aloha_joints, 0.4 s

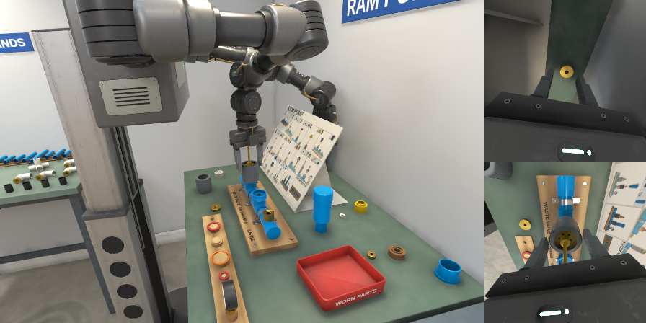R joints 89 -16 -115 109 -66 -9 -75, 310 53 140, 0 0 -100, 94 33 0, 66. L joints 78 9 -126 43 -54 18 49, 636 231 40, 0 0 -100, 100 10 0, 44. Torso joints 853. Base. Camera 216 -767 491, 8 92 -38, 99 -11 -6
[1.362, 0.151, -2.197, 0.742, -0.950, 0.312, 0.856, 0.40, 1.561, -0.287, -2.011, 1.908, -1.159, -0.150, -1.317, 0.60, 0.853, 0.000, 0.000, 0.000]

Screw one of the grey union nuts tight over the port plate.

[1.368, 0.157, -2.192, 0.757, -0.954, 0.305, 0.859, 0.40, 1.577, -0.290, -2.014, 1.918, -1.148, -0.144, -1.998, 0.49, 0.850, 0.000, 0.000, 0.001]
